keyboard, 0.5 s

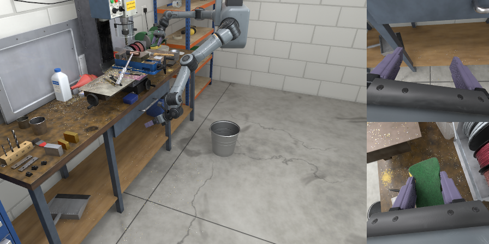R -240 669 2397, -33 71 -62, -88 0 47, 48. L -205 931 1524, -78 56 29, 48 22 85, 94. Base. Camera 1639, 0 52 86, 100 0 0

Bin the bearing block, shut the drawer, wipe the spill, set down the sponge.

R> d88 r3 w70 e20 x1
